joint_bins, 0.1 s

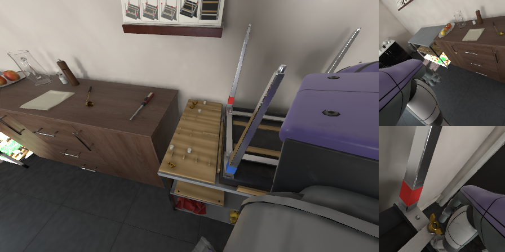R joints 103 119 -113 66 72 -53 96, -16 -808 113, 3 -2 -100, -68 -73 0, 17, tips 15 24 124, 16 69 125, 6 44 68, -10 41 61. L joints 26 125 38 76 117 -89 8, 435 408 590, 0 0 -100, -100 0 0, 96, tips 15 12 123, 21 -106 124, 4 -106 125, -13 -107 122. Torso joints 395. Base. Head -50 45. Camera 150 -62 533, 45 -54 -71, -77 -64 0

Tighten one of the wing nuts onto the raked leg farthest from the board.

124 132 131 140 123 125 137 101 128 126 128 128 130 128 128 128 130 128 128 128 128 128 128 128 128 128 128 255 128 128 128 128 128 128 128 128 128 128 128 128 128 128 128 128 128 128
